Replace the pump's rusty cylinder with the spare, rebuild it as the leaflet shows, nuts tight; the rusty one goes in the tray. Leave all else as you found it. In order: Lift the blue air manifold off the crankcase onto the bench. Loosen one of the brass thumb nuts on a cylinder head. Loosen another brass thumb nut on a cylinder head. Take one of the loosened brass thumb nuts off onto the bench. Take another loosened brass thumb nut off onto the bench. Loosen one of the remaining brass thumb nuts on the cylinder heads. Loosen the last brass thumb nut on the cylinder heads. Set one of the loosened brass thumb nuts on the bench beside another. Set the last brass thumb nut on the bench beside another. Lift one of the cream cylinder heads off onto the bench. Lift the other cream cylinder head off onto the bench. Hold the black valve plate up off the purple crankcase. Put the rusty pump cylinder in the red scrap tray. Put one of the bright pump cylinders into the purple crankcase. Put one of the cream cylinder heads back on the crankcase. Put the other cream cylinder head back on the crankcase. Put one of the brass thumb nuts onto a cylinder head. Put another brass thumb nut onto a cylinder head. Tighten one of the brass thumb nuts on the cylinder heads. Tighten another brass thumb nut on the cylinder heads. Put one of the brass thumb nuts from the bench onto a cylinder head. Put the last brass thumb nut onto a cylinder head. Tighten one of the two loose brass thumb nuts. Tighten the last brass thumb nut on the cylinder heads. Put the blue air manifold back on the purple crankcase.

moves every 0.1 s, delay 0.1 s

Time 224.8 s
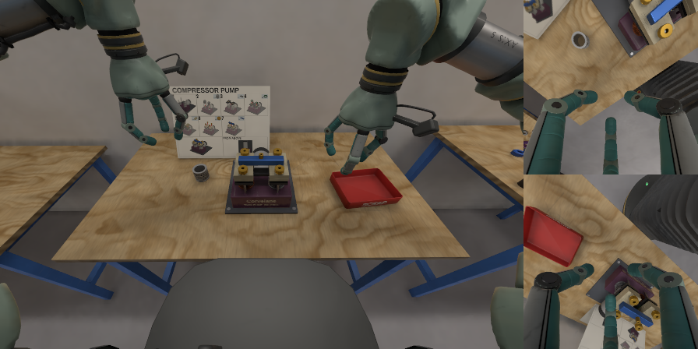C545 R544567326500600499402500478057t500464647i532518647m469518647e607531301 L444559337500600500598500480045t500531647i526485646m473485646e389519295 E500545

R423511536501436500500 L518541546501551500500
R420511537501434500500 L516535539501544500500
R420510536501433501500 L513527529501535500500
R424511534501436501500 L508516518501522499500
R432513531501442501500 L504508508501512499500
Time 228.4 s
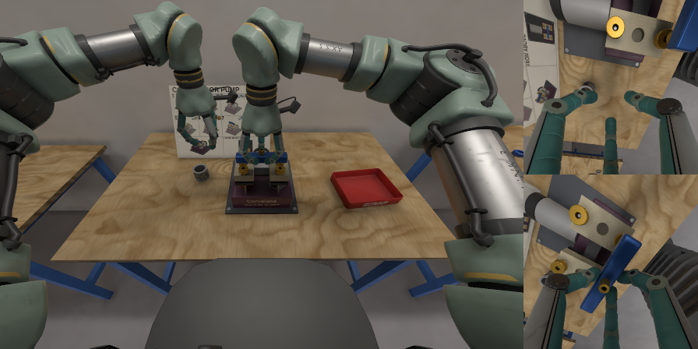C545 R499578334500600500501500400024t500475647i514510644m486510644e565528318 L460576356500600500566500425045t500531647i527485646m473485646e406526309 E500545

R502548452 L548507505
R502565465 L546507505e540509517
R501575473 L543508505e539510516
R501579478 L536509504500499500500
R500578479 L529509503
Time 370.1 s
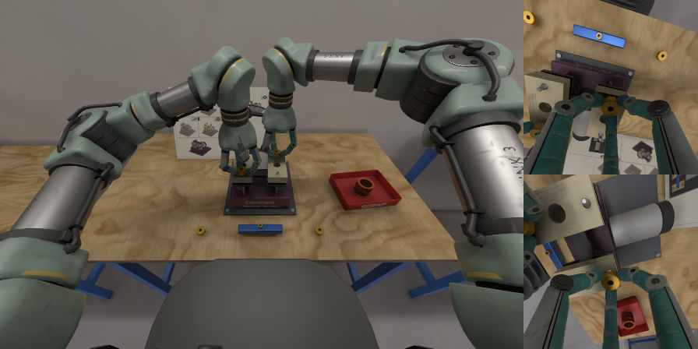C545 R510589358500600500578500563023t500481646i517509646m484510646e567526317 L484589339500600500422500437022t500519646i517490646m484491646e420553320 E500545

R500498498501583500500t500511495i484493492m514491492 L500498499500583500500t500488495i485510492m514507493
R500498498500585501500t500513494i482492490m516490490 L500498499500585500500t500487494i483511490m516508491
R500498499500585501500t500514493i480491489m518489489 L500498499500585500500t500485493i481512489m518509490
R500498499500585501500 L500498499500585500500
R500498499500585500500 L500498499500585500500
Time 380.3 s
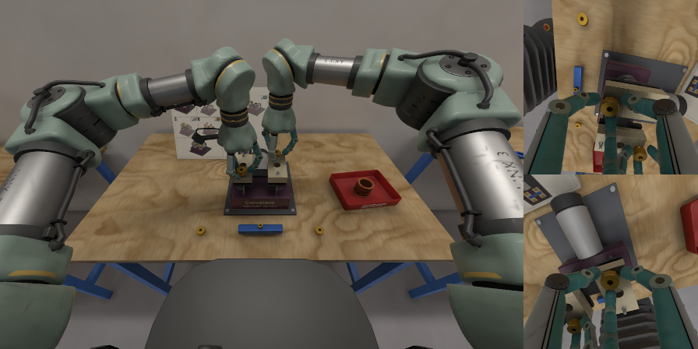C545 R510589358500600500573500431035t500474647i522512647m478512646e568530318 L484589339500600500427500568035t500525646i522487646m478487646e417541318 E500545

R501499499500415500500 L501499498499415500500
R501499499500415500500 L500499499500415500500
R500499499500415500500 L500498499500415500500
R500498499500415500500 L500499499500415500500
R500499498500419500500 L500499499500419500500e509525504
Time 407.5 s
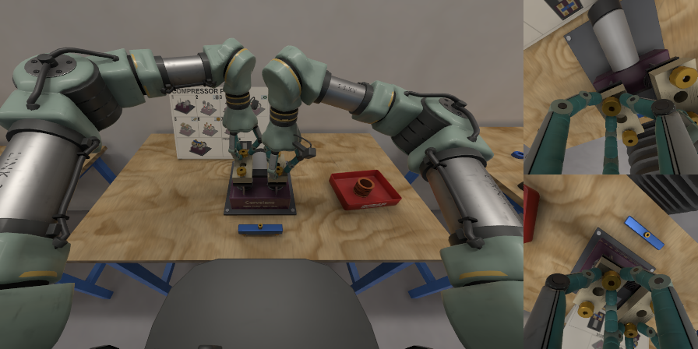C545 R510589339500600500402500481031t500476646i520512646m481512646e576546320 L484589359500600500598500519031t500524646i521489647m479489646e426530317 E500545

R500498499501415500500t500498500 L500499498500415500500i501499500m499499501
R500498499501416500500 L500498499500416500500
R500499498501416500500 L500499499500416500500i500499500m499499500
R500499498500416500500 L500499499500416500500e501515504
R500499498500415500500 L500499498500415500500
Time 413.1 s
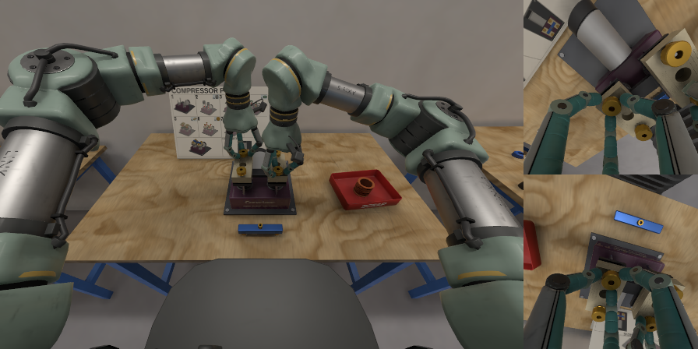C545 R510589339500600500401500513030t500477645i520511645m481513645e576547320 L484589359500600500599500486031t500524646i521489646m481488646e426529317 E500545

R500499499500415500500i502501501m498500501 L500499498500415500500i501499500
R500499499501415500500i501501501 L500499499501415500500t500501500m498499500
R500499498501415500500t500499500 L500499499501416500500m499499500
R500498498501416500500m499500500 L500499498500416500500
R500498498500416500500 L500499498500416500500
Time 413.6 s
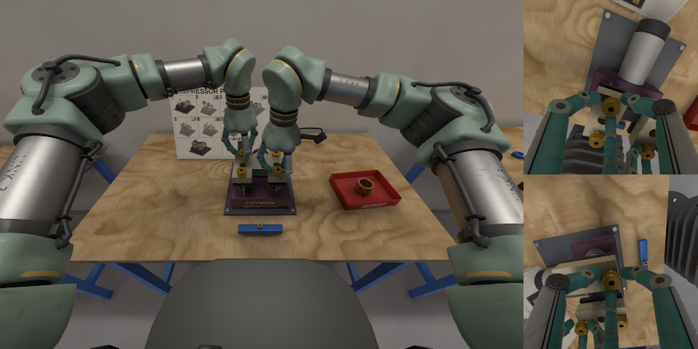C545 R510590339500600500444500417034t500475646i522512646m479513646e577540318 L484589359500600500556500583035t500525646i522488646m478487646e426533318 E500545

R500499499500416500500e499487497 L500498498500415500500
R500499499500416500500 L500499499500415500500
R500499499501415500500 L500499499500415500500e502517504
R500498499501415500500 L500499499500415500500
R500498499501415500500 L500499499500415500500
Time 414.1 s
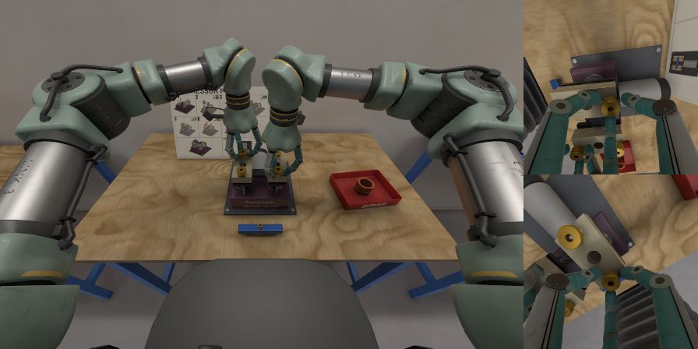C545 R510589339500600500549500413035t500475646i522512647m478513646e577534317 L484589359500600500451500587035t500526646i522488646m478487646e425536319 E500545

R500498498501419500500 L500499499501419500500
R500499498500440500500 L500499499501440500500
R500499499500464500500
R500499499 L500499498500485500500
L500499498
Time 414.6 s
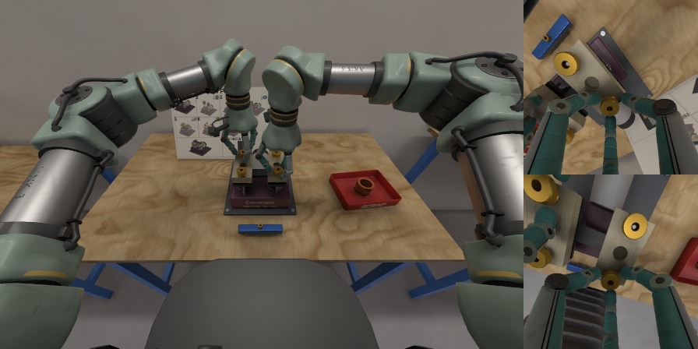C545 R510589339500600500599500487035t500475646i522512647m478513646e577529316 L484589359500600501401500513035t500526646i522488646m478487646e426541320 E500545

hold
hold
Rt500503500i496498500m503498500 Lt500496500i497501500m503502500
R500499499500501500500t500504500m504498500 Li496502500
R500499499500502500500t500504500i496498500m504498500 L500498499500501500500t500495500m504502500
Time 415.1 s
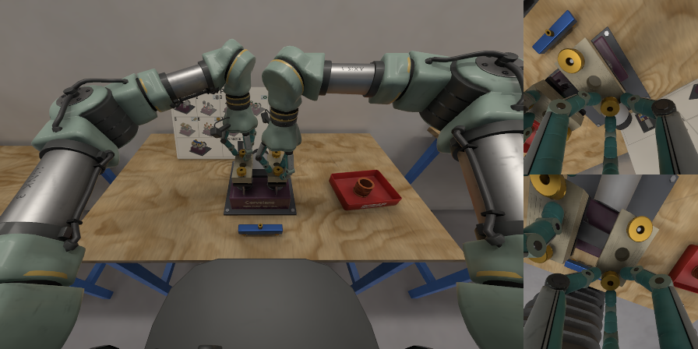C545 R510589339500600500600500492032t500476646i520512647m479512646e577529316 L484589358500600500400500509032t500524646i521488646m479488646e426542320 E500545

Rt500504500i496498500m504498500 L500498499500502500500t500495500i496502500m504502500
R500499498500503500500t500504500i496498500m504498500 L500499499500503500500t500496500i496502500m504502500
R500499498500508500500t500502499i496498498m503498498 L500499499500508500500t500499500i500501500m500501500
R500499498500529500500t500508496i489494494m511493494 L500499499500528500500t500495497i493504496m507505496
R500499499500552500500t500514493i482490489m517489490e499512504 L500499499500551500500t500488494i485509492m515509492
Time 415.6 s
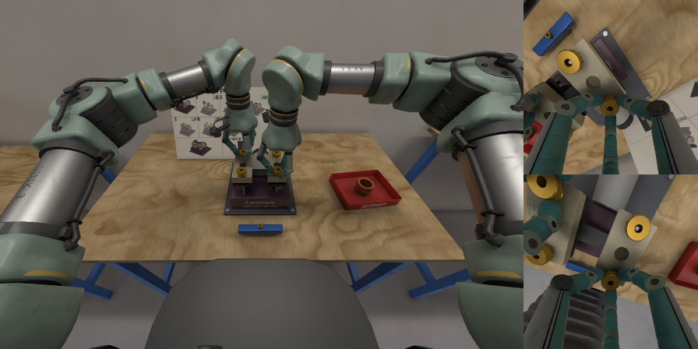C545 R510589339500600500599500487024t500479646i517510647m483511646e577529316 L484589359500600500401500514025t500520647i518489647m482490647e426541320 E500545

R500499499500570500500t500515493i481490489m518488490 L500499499500570500500t500484492i480512488m520511488
R500498499500579500500t500509496i487494494m511492494 L500498498500580500500i482512489m519510489
R500498499500583500500t500511495i485493492m513490492 L500498498500583500500
R500498499500584500500t500512494i483492491m515489491 L499498498500584500500t500486493i483513490m519508490e501491498
R500498499500585500500t500514493i482491489m517487489 L499498498500584500500
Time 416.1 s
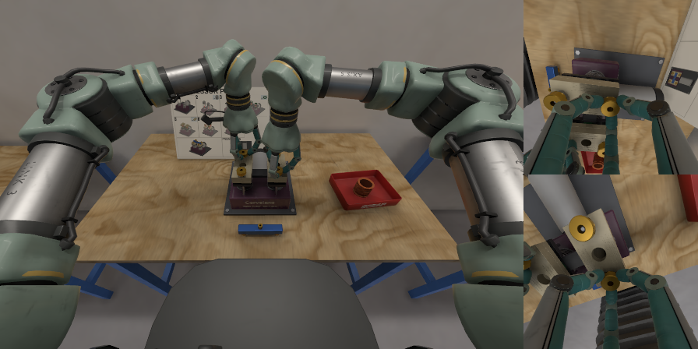C545 R510590338500600500550500413022t500481646i516509646m484511646e577534317 L484590358500600500450500587021t500518646i516489645m483492646e425537319 E500545

R500498499500585500500 L499498498500585500500
R500498499500585500500 L499498498500585500500
R500498499500585500500t500513494e496519505 L499498498500585500500i484514490m520507490
R500498499500585500500 L499498499500585500500
R500498500500585500500 L499498499500584500500
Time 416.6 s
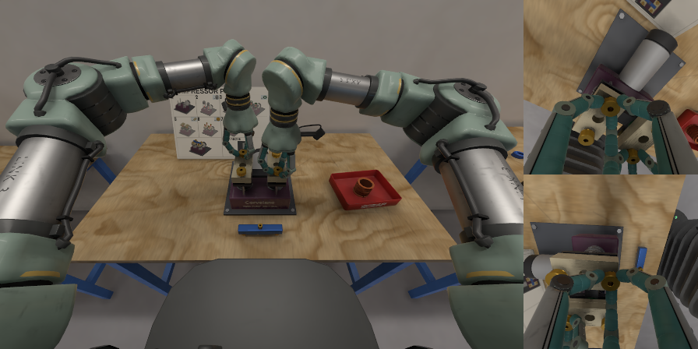C545 R510590338500600500445500417021t500481645i515509645m484511646e577539318 L484590358500600500556500583021t500519646i516490646m483492646e426533318 E500545

R500498500500585500500 L499498499500584500500
R500498500500585500500 L499498499500584500500
R500498500500585500500 L499498499500585500500
R500498500500585500500 L499498499500585500500
R500498500500585500500i481491490m516486490 L499498499500585500500
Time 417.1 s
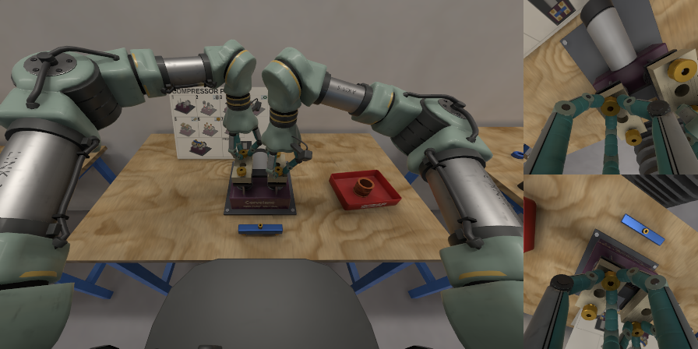C545 R510590338500600500401500513021t500481645i516509646m484511645e576546320 L484590358500600500599500487021t500519646i516490646m484492646e426529317 E500545

R501498500500581501500e494523503 L499498500501581500500
R501498499500560501500 L499498500501560500500i484514489m519506490
R501498499500536501500 L499498500501536500500
hold
Ri480492489m515486490
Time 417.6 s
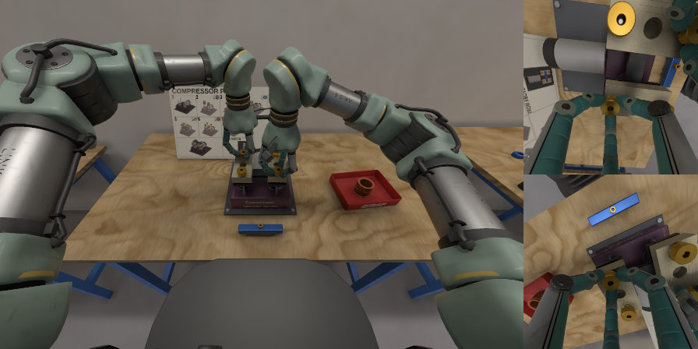C545 R510590339499600500443500582021t500481645i516508646m485511646e574554321 L484590358500600500557500418021t500519646i517492646m485490645e427527317 E500545

hold
Li482510490m516509491
Rt500510496i485494493m512490493 Lt500488495i485507493m512507494
R501498499500496500500t500504499i495498498m504496498 L500498500500496500500t500496498i495502498m504503498
R501498499500490499500t500499500i501500500m499500500 L500498500500490500500t500501500i501500500m499500500
R501498499500469499500t500498500i502501500m498501500 L500498499500469500500t500502500i502499500m498499500
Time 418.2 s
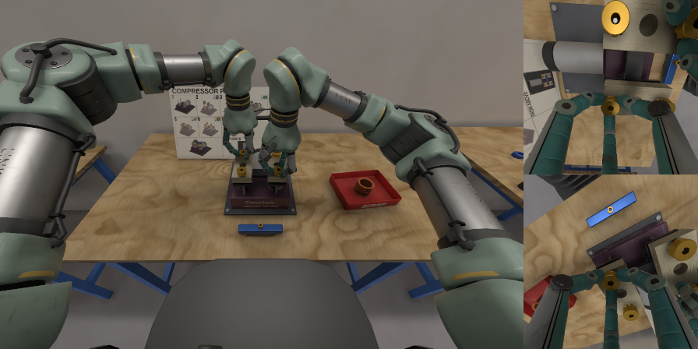C545 R510590339499600500445500584022t500481646i516509646m484511646e574554321 L484590358500600500555500416022t500520646i519493646m485489646e427527317 E500545

R500499500501447499500t500497500i502501500m498501500 L500499499500447500500t500503500i502498500m498498500e502509504
R500499499500429500500t500497500i502501500m498502500 L500499499500429500500i503498500m498498500
R500499499500421500500t500499500e503483498 L500499498500421500500t500502500
R500498498500417500500i501500499 L500499498500417500500m498499500
R500498499500416500500t500499500i502501500m498500500 L500499498500416500500t500501500i500498500m497500500
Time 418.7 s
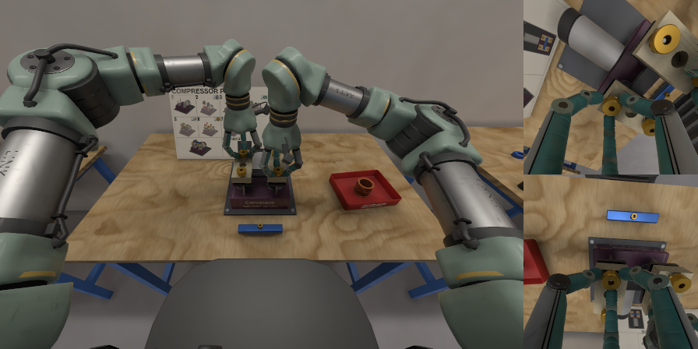C545 R510590339500600500406500534030t500477646i520511647m481513646e575549320 L484590359500600500594500465030t500524646i522491646m482487646e426529317 E500545

R500498498500416500500m498500500 L500499499500415500500t500501500i500497500m497500500
R500499498500416500500t500498500i502501500m498500500 L500499499500415500500t500501500i500497500m497500500
R500499499501416500500i501501500m498500500 L500498499500415500500t500501500
R500499499501415500500 L500499498500416500500e501513504
R500498499500415500500 L500499498500416500500i500499500
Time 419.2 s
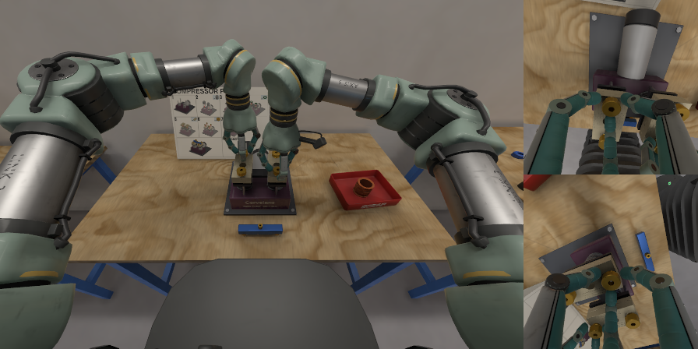C545 R510590339500600500427500432034t500475646i522512646m479513646e577541319 L484590359500600500573500568034t500525646i522488646m479487646e426531318 E500545

R500498499500415500500e500487497 L500499498500416500500
R500499499500416500500 L500498499500415500500
R500499498500416500500t500499500 L500499499500415500500
R500499498500416500500 L500499499500415500500
R500498499501415500500 L500499499500415500500
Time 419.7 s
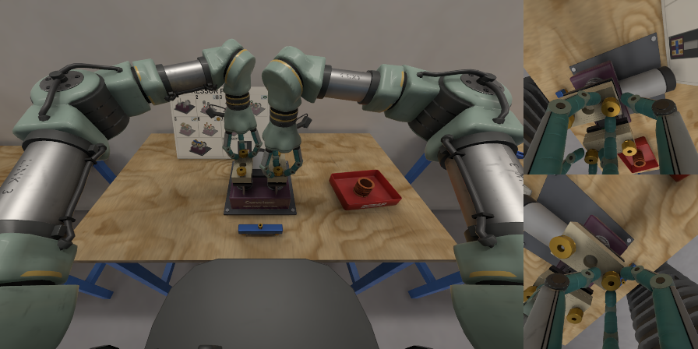C545 R510590339500600500529500404035t500475646i522512646m478513646e577535317 L484589359500600500472500596035t500525646i522487646m478487646e425536319 E500545

R500499499501415500500 L500499498500415500500
R500498499501419500500 L500499498500419500500e503517504
R500499498500440500500 L500499499500440500500
R500498499500464500500 L500499499
R500499499
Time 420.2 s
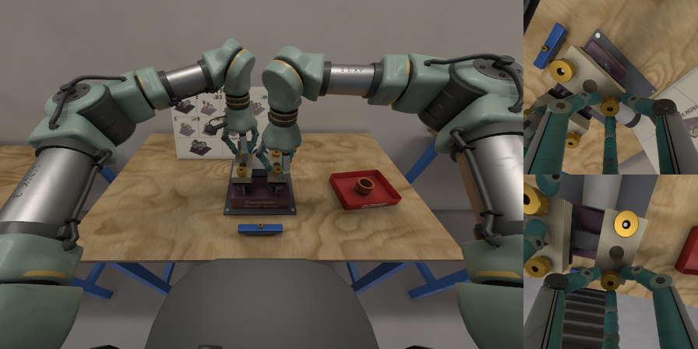C545 R510589339500600500598500478035t500474646i522512646m478513646e577530316 L484590358500600500402500522035t500525646i522487646m478487646e425541320 E500545

hold
hold
hold
Rt500503500i497498500m503498500 Lt500496500i497501500m502502500
R500499498500501500500t500509500i496498500 Lt500495500i496502500m503502500
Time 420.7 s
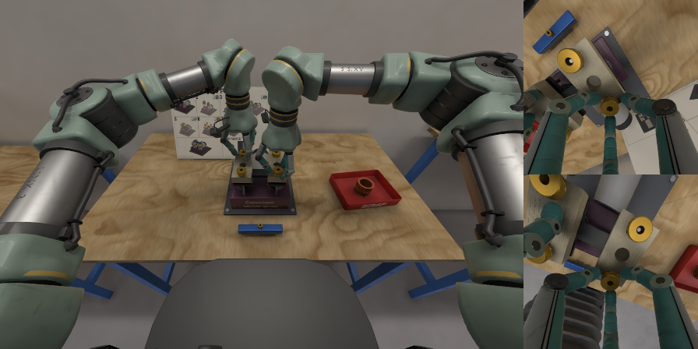C545 R510589339500600500600500492035t500474646i522512646m478513646e577529316 L484589359500600500400500509035t500525646i522487646m478487646e425542320 E500545

R500499498500502500500t500504500 L500499498500501500500
Rt500504500i496498500m503498500 L500499498500502500500t500495500i496502500m503502500
R500499499500503500500t500499500i496498500m503498500 L500499499500503500500i496502500m503502500
R500499499500508500500i499499500m503498500 L500499499501508500500t500497500i501500500
R500499499500529500500t500503499i497498499m502499499 L500499499501528500500t500499499i499501499m500501500
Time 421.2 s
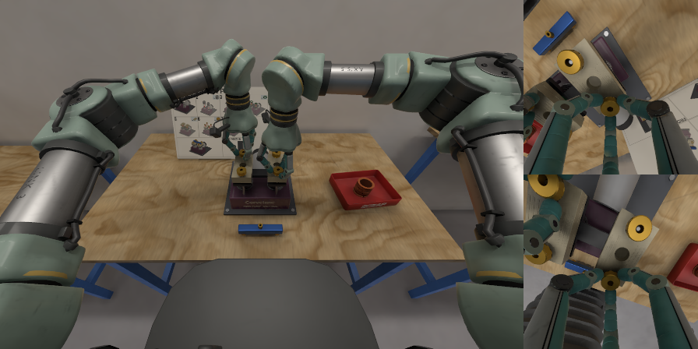C545 R510589339500600500599500489025t500479647i518510647m482510646e577529316 L484590358500600500401500511025t500519647i518489647m482489646e425542320 E500545

R500499499500551500500t500509496i489494494m510495495 L500499499500551500500t500493497i491506496m507504497
R500499499500570500500t500513495i485492492m514492493e500514504 L500499499500570501500t500487494i483510491m514508492
R500498499500579500500t500511495 L500498499500579501500t500489495i486509493m515506493
R500498499500583500500t500511496i485492493m513490493 L501498499500583500500t500489495i486509493m515506493
R500498499500584500500t500512494i483491491m514489491 L500498498500584500500t500488494i484510491m517507491
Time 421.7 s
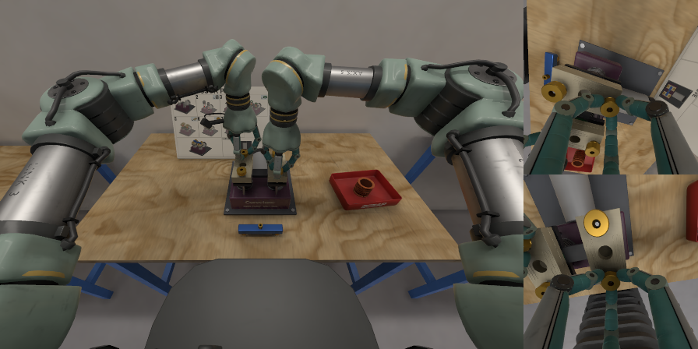C545 R510590338500600500568500427022t500481646i516509646m484511646e577532317 L484590359500600500432500574021t500517646i517490646m482491646e425538320 E500545

R500498499500585500500t500514494i482490490m516488490 L500498498500585500500t500486493i482511490m519508490
R500498499500585500500t500515493i481490489m517488489 L500498498500585500500i481511489m520508489
R500498499500585500500e498520505 L500498498500585500500
R500498499500585500500m517487489 L500498498500585500500i482511490
R500498499500585500500 L499498498500584500500
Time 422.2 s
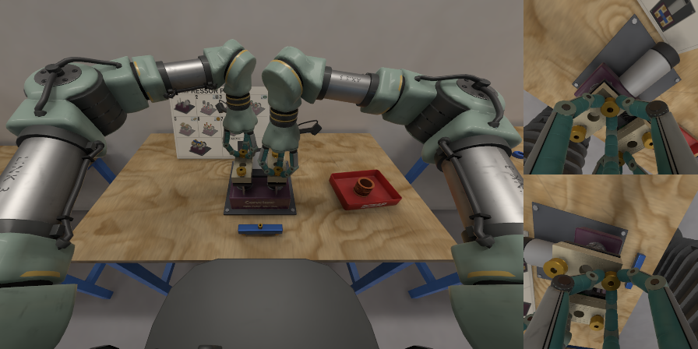C546 R510590338500600500464500407022t500481646i516510646m484511646e577538318 L484590359500600500536500593021t500517646i516491646m482491645e426533318 E500545

R500498499500585500500 L499498498500584500500
R500498499500585500500 L499498498500584500500e503495499
R500498499500585500500 L498498498500585501500
R500498499500585500500 L498498498500585500500
R500498499500585500500 L498498498500585500500m521507490
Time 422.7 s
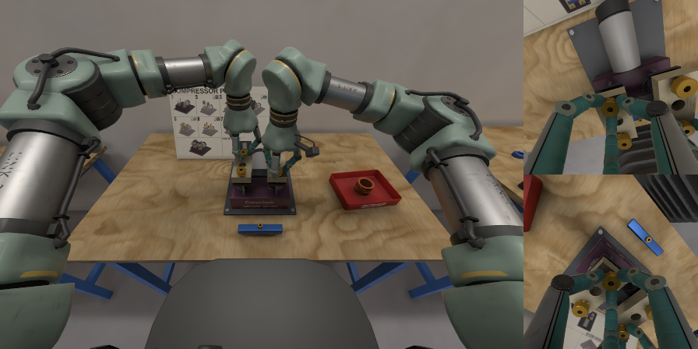C545 R510590338500600500400500490022t500482646i516510646m484511646e576545319 L484590358500600500600500510021t500517646i516491646m482492645e426530317 E500545

R500498500500585500500 L498498499500585500500
R500498500500581500500e494524503 L498498499500581500500
R500498500500560500500 L498498499500560501500
R500498499500536500500 L498498500500536500500
Ri479492488m514485490 Lm521505489
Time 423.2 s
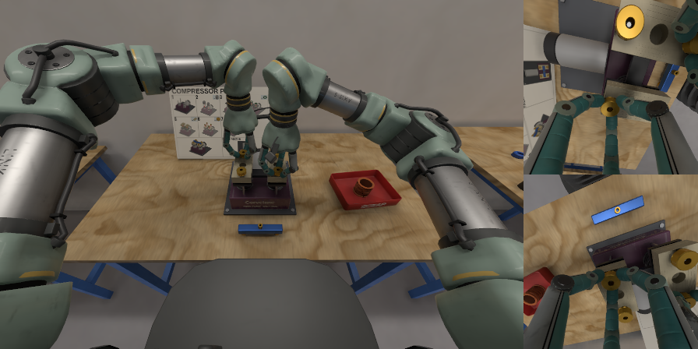C545 R510590339500600500438500579021t500481646i517507646m486512645e574553321 L484590358500600500562500421021t500517646i516491646m483492646e427527317 E500545

R500498499 L498498500
hold
Ri478493489m513484490
Rt500511495i484494492m511490493 L498498500501499501500t500489495i486508493m516505493
R500498499500497500500t500504499i494498498m504496498 L498498500501497501500t500496498i495503498m506501498
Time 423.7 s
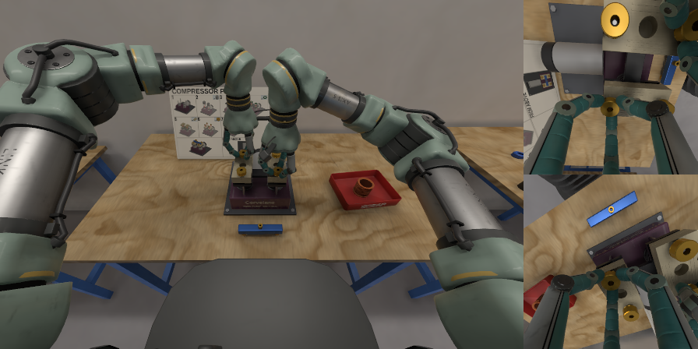C545 R510590339500600500445500584021t500481646i517508646m485511645e573554321 L484590358500600500554500416021t500517646i516490646m483492646e427527317 E500545

R500498499500492500500t500499500i501500500m500501500 L498498500501491500500t500501500i501500500m499500500
R500498499500478500500t500498500i502501500m498501500 L498498500500477500500t500502500i502499500m498499500
R500499499501463500500t500497500i502501500m497501500 L498499500500462500500t500503500i503498500m498498500
R500499499501451500500t500497500i502501500m497501500 L499499499500450500500t500503500i503497500m497497500
R500499499500444500500m498501500 L500499499500444500500t500504499i503497500
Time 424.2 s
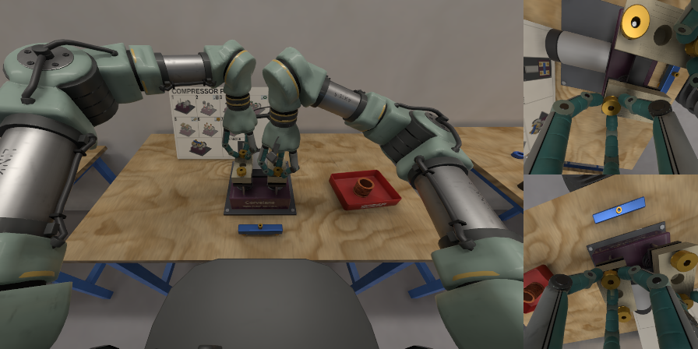C545 R510590339500600500427500568028t500478646i520509647m483513646e574553321 L484590359500600500573500432028t500522647i519489646m480490646e427527317 E500545

R500498499500442500500 L500499498500442500500t500504499m498498500e500510503
R500499498500445500500t500499500i501502500m498500501 L500499498500445500500t500503500
R500499498500459500500t500499500i501503500m497500501 L500499498500459500500i501500500m500499500
Rt500499500
R500499499500489500500t500499500m498500500 L500498499501489500500t500499500
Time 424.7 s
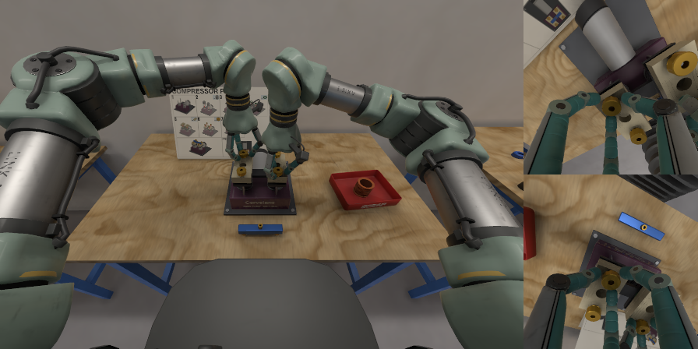C545 R510590338500600500400500507033t500475647i522512647m480513646e576548320 L484590358500600500600500493035t500526646i522487646m478488646e426529317 E500545

R500498499t500499500
Rm499499500
L500499499500500500500
Rt500504500i496498500m503497500 Lt500496500i497502500m503501500
R500499499500501500500t500505500i495498500 L500499498i496502500m504502500
Rt500505500i495498500m504498500 L500499498500501500500t500496500i496502500
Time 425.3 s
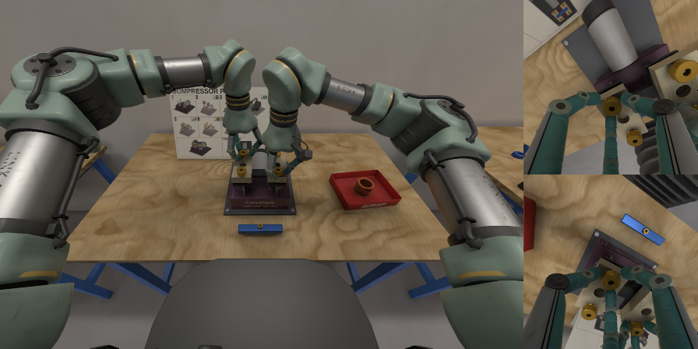C545 R510590339500600500400500501033t500475647i521512647m479512647e576547320 L484590359500600500600500499034t500525646i522487646m479488646e426530317 E500545

R500499499500502500500t500505500i495497500m504498500 Lt500496500i496502500m504502500
Rt500501500i498499499m501500500 L500499499500502500500t500501500i496502500m504502500
R500499499500503500500t500503498i494496497m504497498 L500499499500503500500t500499499i498501499m501501499
R500499499500507500500t500506497i490494495m508495496 L500499499500507500500t500495498i495503497m505503497
R500499499500521500500 L500499499500521500500t500491497i491505495m509505495
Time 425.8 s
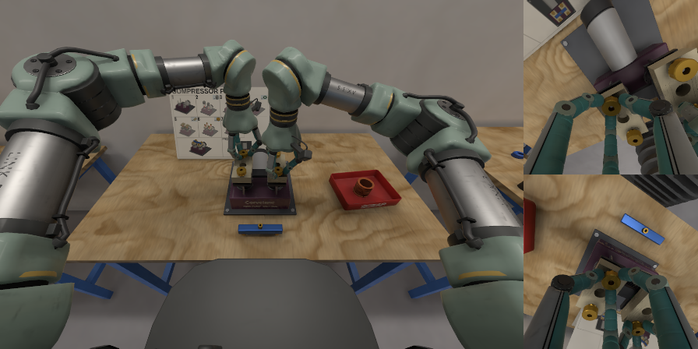C545 R510590339500600500400500503025t500480647i518510647m482510647e576547320 L484590359500600500600500497025t500522647i517490647m483490647e426530318 E500545

R500498499500536500500i491495496 L500498499500537500500t500491497i491506495m510505495
R500498499500549500500i491496496m506496497 L500498498500549500500
R500499498500555500500i489497496m505495497 L500498498500555500500i492508496m511503496
R500499498500558500500t500507497i488497495m506493496 L500498498500558500500t500492496i492510495m513502495
R500499499500556500500t500508496i486496494m507492495e495516502 L499498498500556500500i493511495m514501495
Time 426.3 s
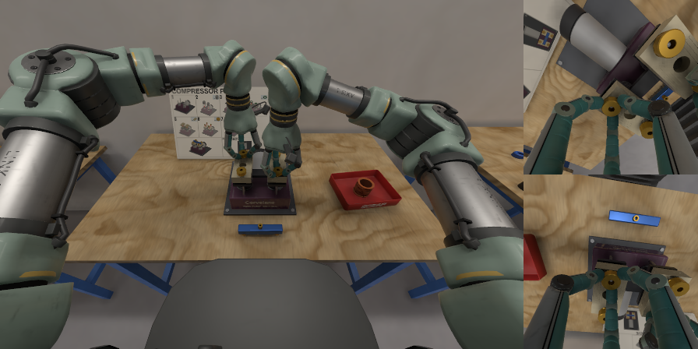C545 R510590339500600500411500545023t500481646i518508647m485511646e575550320 L484590358500600500589500455023t500520646i514488645m482493645e426528317 E500545

R500499499500542500500i487497494m507489495 L499498499500542500500m513500495
Rt500508496 Li493512495
Ri487499494m506488495 Lt500492497m514498496
hold
Rm505487495
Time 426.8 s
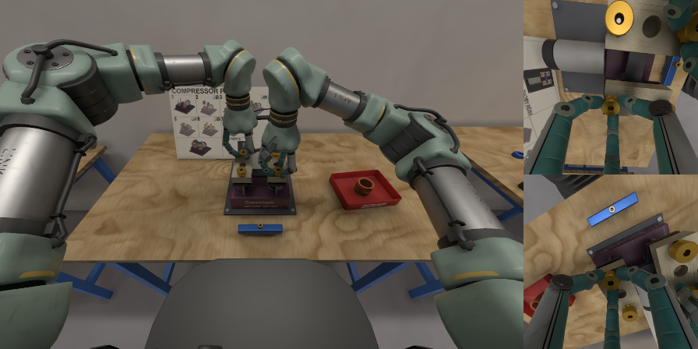C545 R510590339500600500444500583022t500481646i517507646m486512645e574554321 L484590358500600500556500417023t500520646i515488646m483493645e427527317 E500545

Li493511495m509503496
R501498499t500506498i491498497m504490497 Lt500493497i494507496m507502497
Rt500502499i497500499m502497499 Lt500497499i498503499m502501499
R501495499t500499500i501500500m500501500 L500496498t500501500i500499500m499500500
R500487498500500500500t500498500i502501500m498501500 L500487498t500502500i502499500m498499500
R499479496500496500500t500497500i502502500m497501500 L498477497501499500500t500503500i503499500m497498500
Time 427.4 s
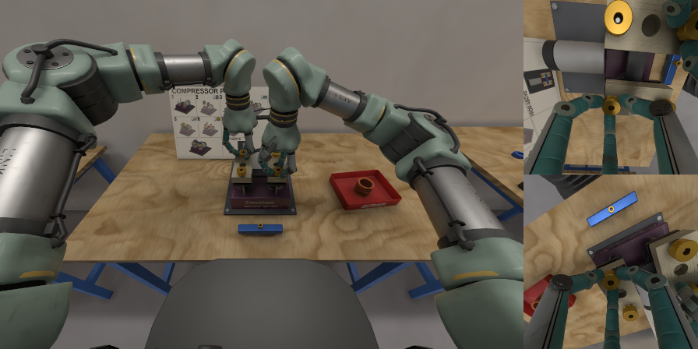C545 R510590339500600500445500583024t500480646i519508646m485513646e574554321 L484590359500600500555500417024t500522647i516489646m485489646e427527317 E500545

R494478487500483500500t500496500i503502500m496502500 L489472493501494500500t500504500i504498500m497498500
R490482478501467500500t500488500i510508500m488505500 L476473486500486500500t500507500i508497500m492496500
R484491468501450500500t500487500i511508500m487505500 L457478477500474500500m492497501
R481498463501438500500i509507500 L441482470500464500500
R481507462500431499500m494502500e490498502 L428484464500456500500i503499501m496499501
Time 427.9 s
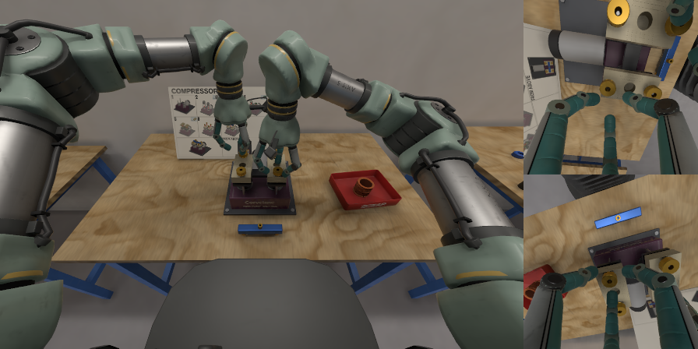C545 R508583334499600500425499566046t500468646i527514646m475517646e572548321 L478581356500600500564500423039t500529647i523486646m478486646e421522313 E500545

R482514464500428499500m497500501 L422484461500453500500
R485523469500427499500m498500501 L421484460500452500500
R488531474500427500500i500501500 L425485462499454500500
R491539479499427500500 L437488467499461500500
R493543482499427500500t500500501 L452491474499469500500
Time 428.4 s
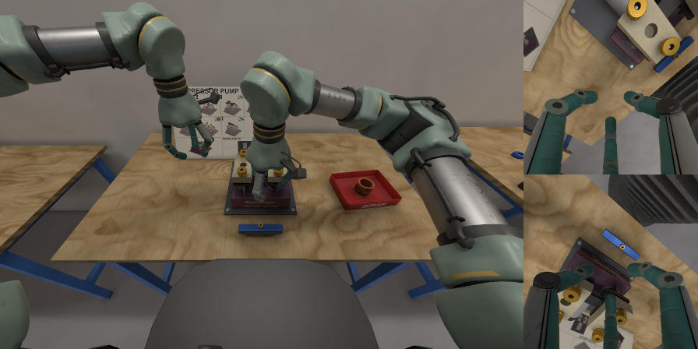C545 R502589322500600501402500479057t500464646i532518646m468518647e569548322 L450575342500600501596500473044t500530647i526485647m474485647e394520299 E500545

R494546483500427500500 L471494483
R495546484500428500500 L485496491500490501500
R495544485500432500500 L495497496
R495541487500440500500
R496538490500456500500
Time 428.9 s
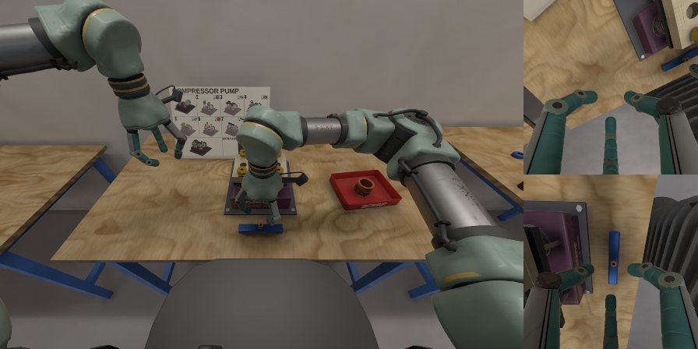C545 R499607316500600500460500408057t500464647i532518646m468518647e568553322 L437574336500600500600500500044t500530647i526485647m474485647e384521290 E500545

R498533493500472501500
R499523496500485501500 L501499499500500500500
hold
hold
R501501499
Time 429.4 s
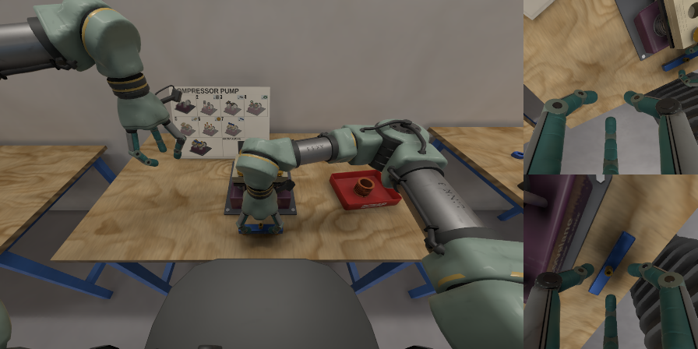C545 R497619313500600500500500400057t500464647i532518646m468518647e567558322 L437573336500600500600500500044t500530647i526485647m474485647e384520290 E500545

hold
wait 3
R502498499 L502498498
hold
hold
hold
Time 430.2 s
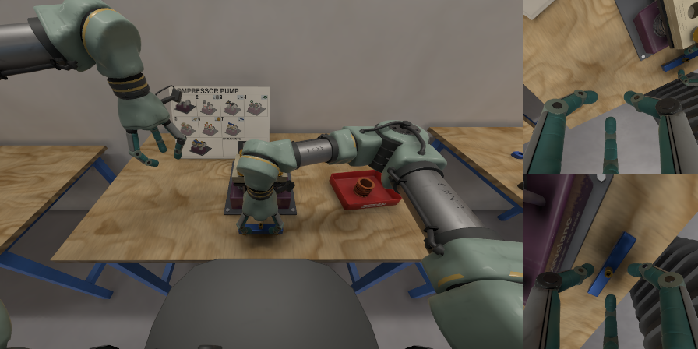C545 R498619313500600500501500400057t500464647i532518646m468518647e567558322 L437573336500600500600500500044t500530647i526485647m474485647e384521290 E500545

hold
R502513498t500509500i493496500m508495500e499514499
R503526498t500513500i490494500m511494500
R503531498t500513499i490494500m511494499
R503525499t500506500i491495500m505497500
R502514499t500502500i496498500m505497500
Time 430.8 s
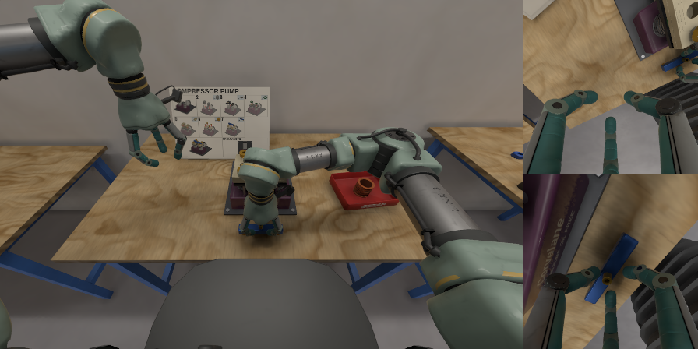C545 R498625313500600500501500400036t500475647i523513647m477513647e568563322 L437574336500600500600500500044t500530647i526485647m474485647e384521290 E500545

Rt500501500i496497500m499499500
Rt500506498i497497498m505496498
Rt500510496i492493496m509494495
Rt500513494i489491493m513491493
Ri490491495m510492495
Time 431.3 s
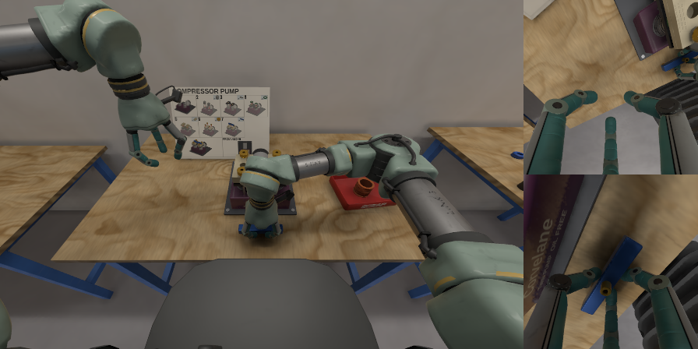C545 R498629313500600500501500400029t500476647i518512646m482512646e568566322 L437574336500600500600500500044t500530647i526485647m474485647e384521290 E500545

Ri493491496m505492497
Ri496492497m502492498
R500498498i497491497
R500494499
R500484499i498490497m501491498
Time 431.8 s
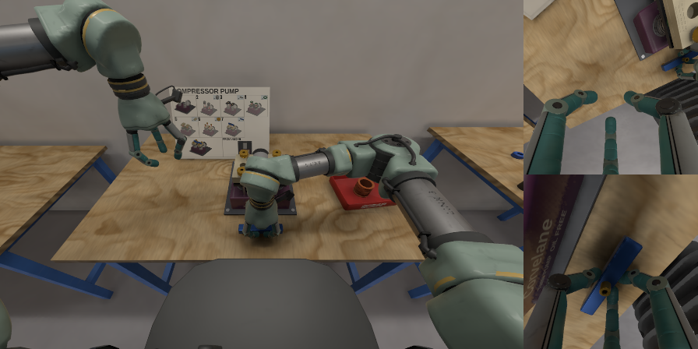C545 R498629313500600500501500400024t500476647i514511645m486511644e568566322 L437574336500600500600500500044t500530647i526485647m474485647e384521290 E500545

R501472500
R501459502 L501498499
R501450504
R501439509
R500429513i499490498m500491498
